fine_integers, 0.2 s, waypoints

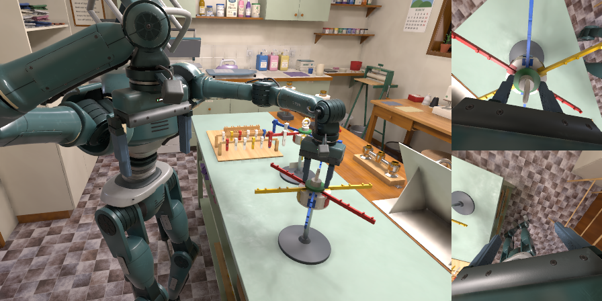R 331 -344 1290, -1 0 -100, -35 -94 0, 110. L 587 46 1091, 0 0 -100, -99 17 0, 52. Base. Camera 602 -693 1511, -34 83 -44, 92 39 3
33080,-34433,129046,-30902,5603,104,11000,58737,4552,109073,20254,-24004,37,5193,0,0,0

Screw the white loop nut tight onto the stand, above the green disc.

33096,-34431,128988,-30903,5602,104,11000,58765,4581,109117,29058,-11933,39,5193,-31,27,0
